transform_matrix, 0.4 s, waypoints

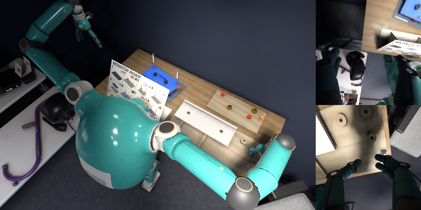R 214 -635 978, 1 1 -100, -32 -95 -1, 31, tips 0 -25 146, 12 23 146, -12 24 147. L 332 410 1215, -1 -1 -100, 0 -100 1, 126, tips 0 75 145, 12 -74 147, -12 -74 147. Base. Camera -220 -358 1876, 46 28 -84, 48 -88 -3
right matrix: 0.947 -0.322 0.008 0.214 -0.322 -0.947 0.007 -0.635 0.005 -0.009 -1.000 0.978; gripper: 0.031; thumb: 0.000 -0.025 0.146; index: 0.012 0.023 0.146; middle: -0.012 0.024 0.147
left matrix: 1.000 -0.001 -0.009 0.332 -0.001 -1.000 -0.006 0.410 -0.009 0.006 -1.000 1.215; gripper: 0.126; thumb: 0.000 0.075 0.145; index: 0.012 -0.074 0.147; middle: -0.012 -0.074 0.147
base: 0.000 0.000 0.000

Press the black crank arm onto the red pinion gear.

right matrix: 0.920 -0.391 0.013 0.149 -0.391 -0.920 0.001 -0.682 0.011 -0.006 -1.000 0.917
left matrix: 1.000 -0.001 -0.008 0.332 -0.001 -1.000 -0.006 0.410 -0.008 0.006 -1.000 1.216
